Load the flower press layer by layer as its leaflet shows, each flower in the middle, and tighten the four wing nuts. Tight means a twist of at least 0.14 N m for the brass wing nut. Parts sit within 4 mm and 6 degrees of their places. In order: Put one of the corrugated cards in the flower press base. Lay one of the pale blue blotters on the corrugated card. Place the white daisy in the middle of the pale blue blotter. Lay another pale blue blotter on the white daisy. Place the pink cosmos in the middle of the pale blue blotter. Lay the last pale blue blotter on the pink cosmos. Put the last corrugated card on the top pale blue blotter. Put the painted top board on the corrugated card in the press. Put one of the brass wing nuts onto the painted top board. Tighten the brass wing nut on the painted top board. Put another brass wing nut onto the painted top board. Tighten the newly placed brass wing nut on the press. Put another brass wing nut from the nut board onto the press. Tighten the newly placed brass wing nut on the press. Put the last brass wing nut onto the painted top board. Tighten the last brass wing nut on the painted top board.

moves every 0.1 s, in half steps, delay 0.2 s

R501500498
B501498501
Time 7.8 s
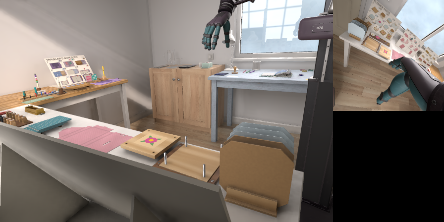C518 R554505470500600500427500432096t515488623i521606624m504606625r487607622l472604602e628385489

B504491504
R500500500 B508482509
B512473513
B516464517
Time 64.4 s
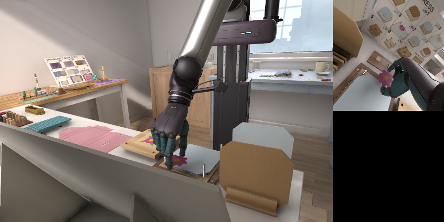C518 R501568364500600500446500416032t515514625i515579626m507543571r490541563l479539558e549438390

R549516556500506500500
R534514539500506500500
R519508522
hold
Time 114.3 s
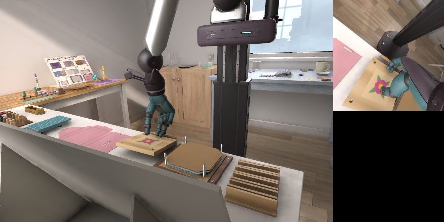C518 R483570408474589462550546573053t515513625i524582625m506580625r490540566l479539560e516429405

R492496487i500499501
R494492491
R496488495i500498500
R497486498i500498500
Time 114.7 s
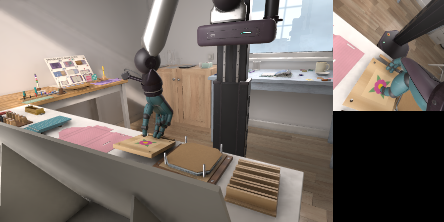C518 R481569405474589462550546573053t515514625i524582626m506580625r490540566l479539560e517429404

R498484499
R500482500i500499500
R505480503
R512480508500498500500
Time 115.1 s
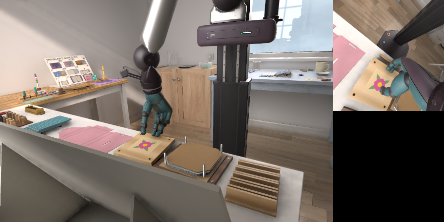C518 R481567405474588461549547573051t515514625i524580626m506580625r490540566l479539560e517428405

R524486514500494500500
R537494520500492500500i500501500
R539500521500492500500
R534502518
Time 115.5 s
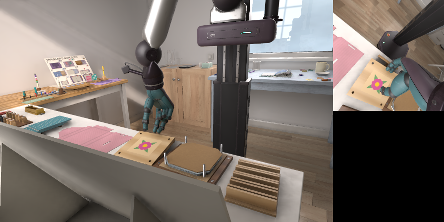C518 R483564406474588461548547574051t515514625i524580626m506580625r490540566l479539560e519425405

R521502512
hold
hold
hold
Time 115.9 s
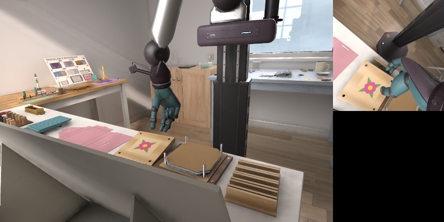C518 R488565408475588460546547575052t515514625i524580626m506580625r490540566l479539560e520423406

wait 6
R498500503
hold
hold
hold
hold
R500504500501498498500
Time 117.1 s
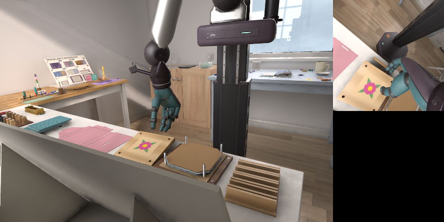C518 R488565408476588460546547575052t515514625i524580626m506580625r490540566l479539560e519423406

R499510497504498498500
R499518494508498496500
R498524492509500494500
R496522488509500494500
R494518487508500496500
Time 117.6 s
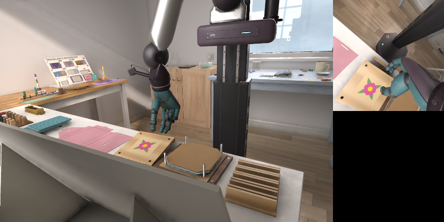C518 R488567408477590462546544577052t515514625i524580626m506580625r490540566l479539560e520425404

R493510488507500497500
R493506488
R493504488504500498500
R494504491
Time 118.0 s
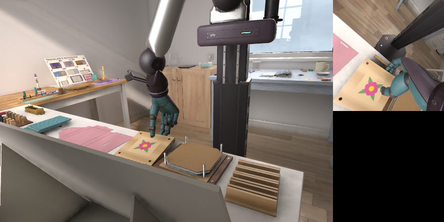C518 R487570405480592467548539579052t515514625i524580626m506580625r490540566l479539560e522431401

R496504495504500498500i500500499
R499506502504500498500
R501508503505500496500
R502510504
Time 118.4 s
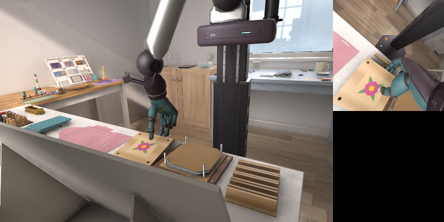C518 R486571404481593468548537580052t515514625i524581625m506580625r490540566l479539560e522432400

R502510504
R501510503
hold
hold
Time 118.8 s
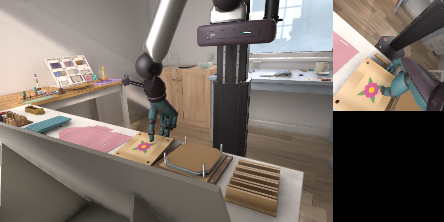C518 R486573405483594470548535580052t515514625i524580625m506580625r490540566l479539560e522435399

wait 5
R500500500503500499500
R499504497503502499500
R498506496500502500500
R496508495496504502500
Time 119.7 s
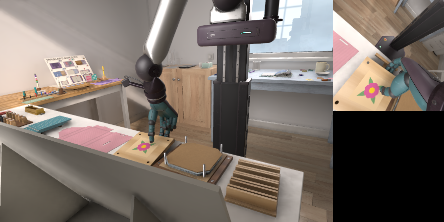C518 R486573404483594471549534581052t515514625i524580625m506580625r490540566l479539560e522436399

R496508492491502506500
R494508491486502510500
R495508489480500513500
R493508488473500516500
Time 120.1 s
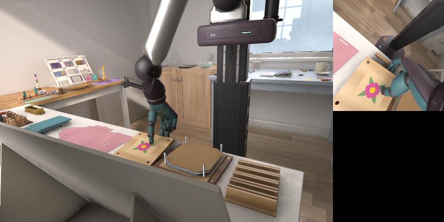C518 R486574404482594470550535580052t515514625i524580625m506581625r490540566l479539560e522436399

R496504495469500518500m500499501
R499490502468500520500
R501486503468500520500i500500501
R501486503471500519500t500505500i500495501m500495500
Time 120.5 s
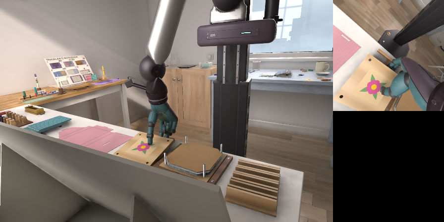C518 R485575402475588459547548575051t515514625i523580625m507580625r490540566l479539560e518433402

R501488506472500517500i500500501
R501488506473500516500t500505500i500501500m500496500
R503492509476500515500i500498499m500499499
R504492508477500513500t500506499i500494499m500497499r500501498l500500498
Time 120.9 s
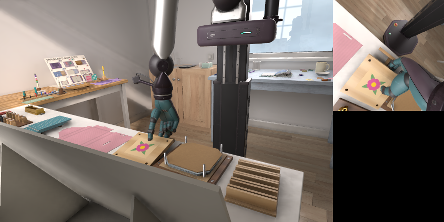C518 R485573401466576445540564565045t515517625i524579626m507576626r490540566l479539560e505428415

R504494508478500512500t501511498i500492499m500494498r500500497l501500497
R504492505478500512500t501513497i499493499m499494498e437530592
R504494508481500511500t501513497i499491499m499491498r500500497l501501497e447534585
R506496506481500511500t500506499i500494500r500500497e454538577
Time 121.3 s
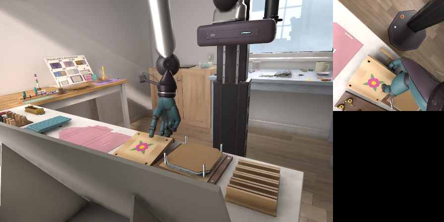C518 R485571402460566436535576556035t516524624i524574625m507574625r490540564l479539558e490430433

R504496508481500511500t500504500i500496500r500500497l500500498
R506496506481500511500t500503500i500498500m500497500r500501497l500500498
R504498508481498511500t500506498i500495499m500494499l500500498
R506498506481500511500t500507498i500494499m500493499r500501497l500501498
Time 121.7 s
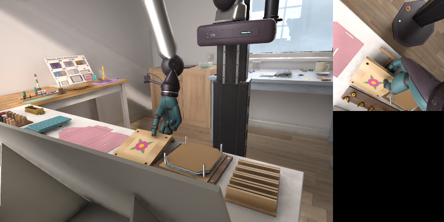C518 R485570403456555430529583547016t516535622i523566624m506566623r490540561l479540555e482436447

R506498506485500509500i500494499m500494499r500501498l500501498
R506496506487500508500t500505499m500495499
Rt500507498i499496499m500494499r500501499l500501499
Rt500508498i499496499r500501499
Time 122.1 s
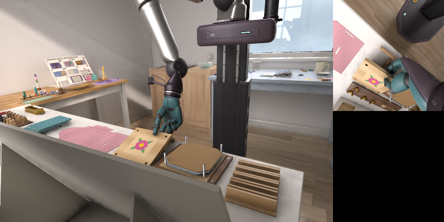C518 R486570403453545424524589538009t516539621i523562624m506562623r490541557l478541552e477443458

Rr500501499
R502500501r500501499
Rt500504499i500497500m500496499
Rt500501500i500498501m500497500
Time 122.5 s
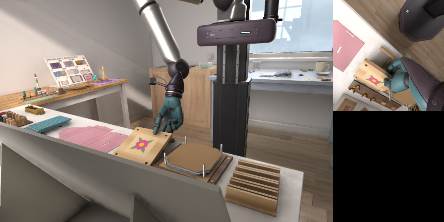C518 R486569404452541423522591535008t516538622i523562624m506561624r490542556l478542551e476445461

Rt500499501i500500501m500498500
Rt500498501m500499500r500500501
Rt500498501i500501500r500499503l501499502
Ri501499500m500498500r500499504l501499503
Rt499499501r500499504l501499503
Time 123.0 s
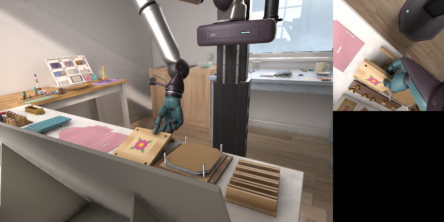C518 R486569404452541423522591535011t516536623i523562625m506561625r490543556l478542551e476446461

R502498501t499495501i500501500m500503500r500497505l501498506
Ri500502500r500497504
Rr500499503l500499504
Rt500499500r500500502
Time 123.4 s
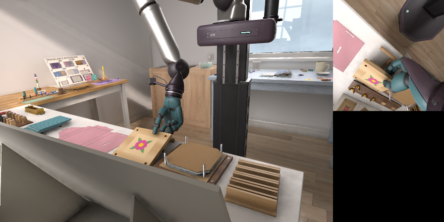C518 R486569404452541423522591535015t515532625i524562625m506562625r490540562l479539557e476446461

hold
Rt500506500m500495500r500501502
hold
Rt500506500m501500500
Rt500506500m500502500
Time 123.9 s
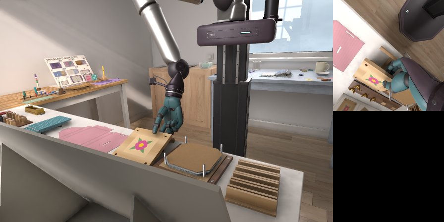C518 R486569404452542423522591535013t515534625i524564626m506562626r490540566l479539560e476446461

Rt500505500
Rt500506500
Rt501508497i499495499m500494498r500500499
Rt502520491i498488496m500487495r500500497l500500498
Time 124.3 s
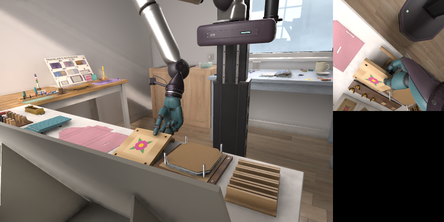C518 R486569404452542423522591535010t515539625i524564626m506564626r490540566l479539560e476446461

Rt504530483i497481493m499481491l501500497
Rt504532482r500500497
Rt504532483i498482493m499482491r500500497l501501497
R502496501496500502500
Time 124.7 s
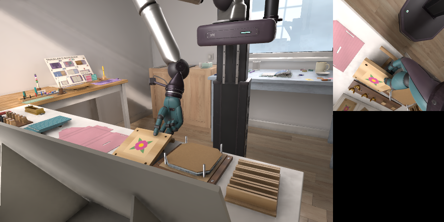C518 R486569404452541423522591535006t515541624i523562625m506562625r491540564l479539557e476446461

R502492501492500504500r500500497l500500498
R502488501487500508500r500500497l500500498
R502484501483500511500
R502480501480500513500i496483494m497483492r499501498l500501498
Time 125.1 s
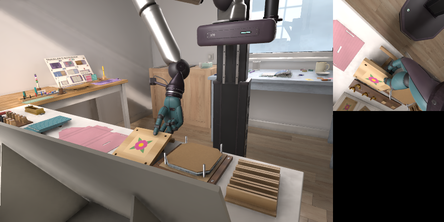C518 R486569404451539422520592533006t516541624i525562625m508562625r491540560l479540554e476446462

R500478500477500513500
R502478501476500515500
R500478500476500515500m499485493r500501499l500501499
R502480501477500516500
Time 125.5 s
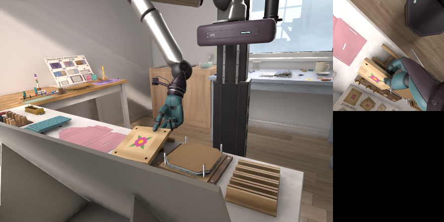C518 R486565403449527418514596523006t516540624i523562625m506561625r490541558l479541552e475451470

R502482501480500513500
R502486501483500511500r500501499
R502490501488500507500
hold
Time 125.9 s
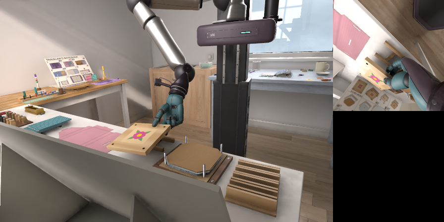C518 R485562403447513416506599511006t516540624i523562625m505560624r490541557l478541552e474458479

R502496501496500502500
hold
hold
R502498501499500502500
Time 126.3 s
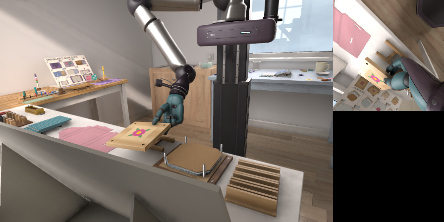C518 R485561403447508416504600507006t516540624i523562625m505560625r490542556l478541551e475461482

Rt502533482i498482493r500501499l500500499
hold
hold
Re500496486
Re497484472
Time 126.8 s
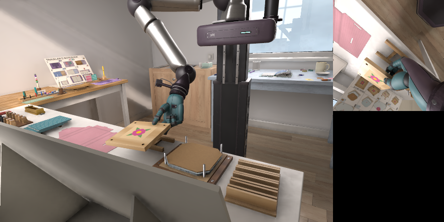C518 R485561403447508416504600507006t515540624i524562625m505561625r490543556l478542551e475461482

Re498480453
R503498499e499474444
R509496497e501482448
R521492494501502503500e500494460
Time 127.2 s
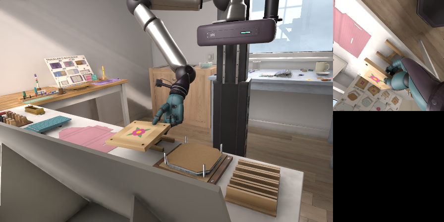C518 R485561403447508416503600507006t515540624i524562625m505561625r490543556l478541551e474459478

R543486485499502504500
R563482477501504506500
R580484469500504507500
R590486466500506507500t502533482m501486494
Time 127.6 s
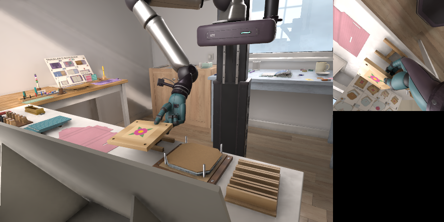C518 R488560402446508416503600507006t515540624i524562625m505561625r490543556l478541551e474457470

R597492466500506507500e518574426
R600494465499506509500
R600500465499506509500
R597504466499506509500
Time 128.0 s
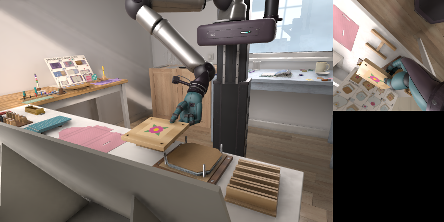C518 R502557396444506417500600508006t515540624i524561625m507561625r490543556l478541551e476466461

R590514469500506507500
R581524472500504507500e551576423
R562528479e549550427
R540526486499502504500e540528435
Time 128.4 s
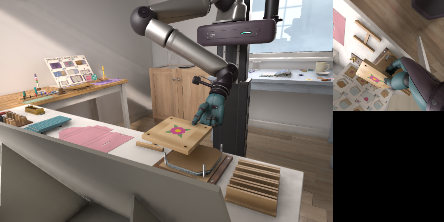C518 R517558390441504419495600508006t515540624i524561625m507561625r490543556l478541551e481481448

R522516493e525514462
R510508499e513506480
hold
hold
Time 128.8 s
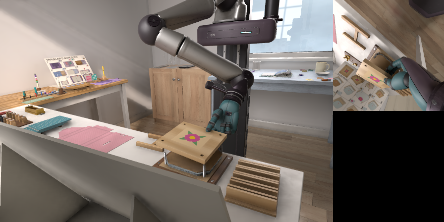C518 R526563387440502420493599508006t515540624i524561625m507561625r490543556l478541551e488488437

hold
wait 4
R499500502498500499500
R499500502496500495500
R499502502494498491500
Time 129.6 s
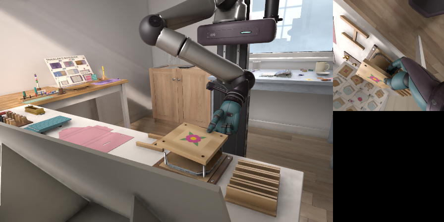C518 R526563387440503420493599508006t515540624i524561625m507561625r490543556l478541551e488488437

R502502501493498488500
R502504501493498488500
R502502501494498491500
hold
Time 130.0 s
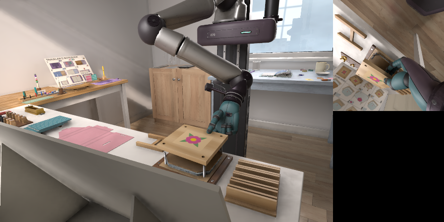C518 R526563386440503420498600505006t515540624i524561625m507561625r490543556l478541551e487488438

hold
hold
R499500502500500500500
hold
hold
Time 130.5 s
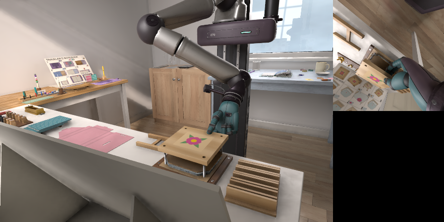C518 R526564386441504419501600504006t515540624i524561625m507561625r490543556l478541551e487487440

hold
hold
Rt503533482
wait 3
R501500503500498500500
R501502503
R501506503
R501508503
R502510501500500500500
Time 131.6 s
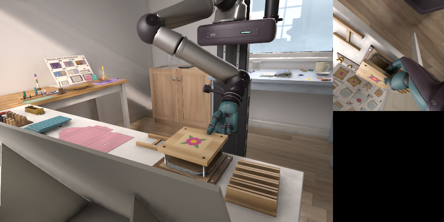C518 R526564386442504419502600504006t515540624i524561625m507561625r490543556l478541551e486487440

R502510501
R500510500
R499508502
R501506503
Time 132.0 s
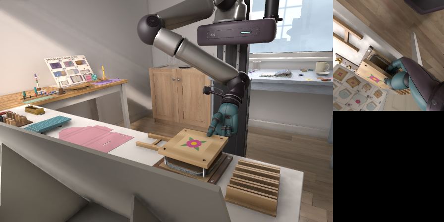C518 R526566386442504419502600504006t515540624i524561625m507561625r490543556l478541551e487488440

hold
hold
hold
hold
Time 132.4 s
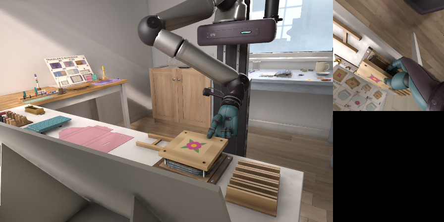C518 R526567387442504419502600504006t515540624i524561625m507561625r490543556l478541551e487489440

Rt504534482m498486494
hold
hold
hold
